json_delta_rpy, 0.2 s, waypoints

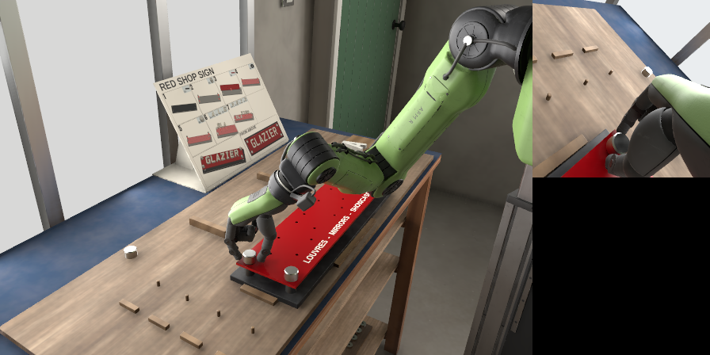R 440 -332 68, 0 0 -100, 70 -72 0, 15, tips 15 27 124, 16 69 125, 7 45 69, -10 42 62. Base. Camera 834 242 579, -53 -71 -45, -80 60 1

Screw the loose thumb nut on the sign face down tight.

{"arm": {"position": {"x": -0.1, "y": 0.0, "z": 0.4}, "rotation": {"roll": -0.1, "pitch": 0.1, "yaw": -0.6}, "grip": 0.08, "thumb": {"thumb_x": -14.4, "thumb_y": 5.7, "thumb_z": 0.0}, "index": {"index_x": 13.9, "index_y": -5.6, "index_z": 0.0}, "middle": {"middle_x": 0.0, "middle_y": 0.0, "middle_z": -0.8}, "ring": {"ring_x": 0.0, "ring_y": 0.0, "ring_z": -0.8}}}
